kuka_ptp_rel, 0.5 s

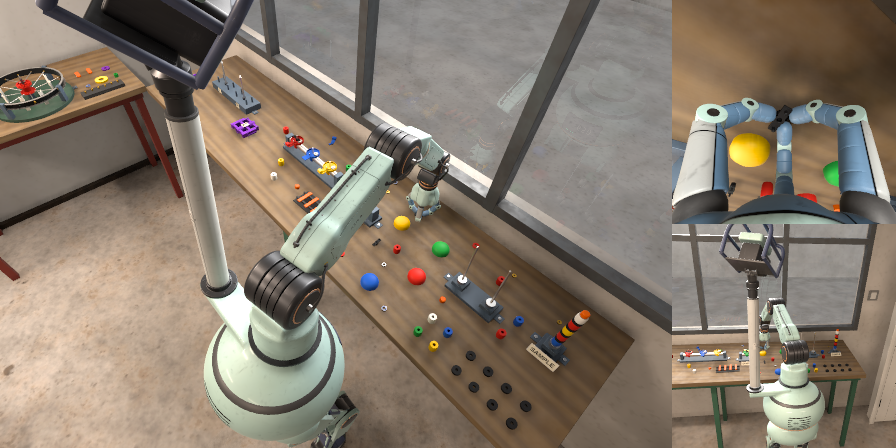R joints -11 60 68 -1 46 104, 607 122 5, 1 0 -100, -3 -100 0, 14, tips 0 -19 133, 13 8 133, -10 6 133. Torso joints 301. Base. Camera -202 -365 1021, 42 49 -76, 76 -65 0

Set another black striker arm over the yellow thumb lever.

PTP_REL {A1 -0.01, A2 -0.77, A3 0.35, A4 0.01, A5 0.41, A6 0.00}
GRIP(6.7)
SET_thumb({thumb_x 0.0, thumb_y 3.5, thumb_z -1.7})
SET_index({index_x -4.6, index_y -2.9, index_z -2.0})
SET_middle({middle_x -1.4, middle_y 0.6, middle_z -1.1})
